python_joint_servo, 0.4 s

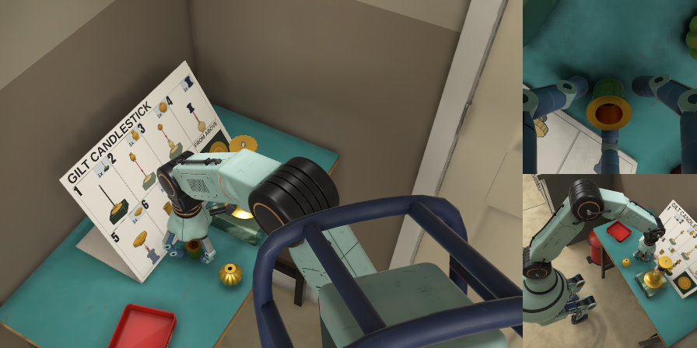R joints 17 24 94 5 51 -124, 477 -150 26, -1 0 -100, -24 97 1, 47, tips 0 -32 146, 28 16 146, -27 16 146. Torso joints 139. Base. Camera 1 430 1144, 30 -57 -76, -89 -47 0
arm.servo_j([0.302, 0.420, 1.647, 0.080, 0.891, -2.160])
arm.gripper.move(0.047)
arm.move_thumb(0.000, -0.032, 0.146)
arm.move_index(0.028, 0.016, 0.146)
arm.move_middle(-0.027, 0.016, 0.146)
torso.move(0.139)
base.move(0.000, 0.000, 0.000)

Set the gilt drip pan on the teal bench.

arm.servo_j([0.313, 0.347, 1.600, 0.076, 1.012, -2.160])
arm.gripper.move(0.068)
arm.move_thumb(0.000, -0.043, 0.146)
arm.move_index(0.037, 0.022, 0.146)
arm.move_middle(-0.036, 0.021, 0.146)
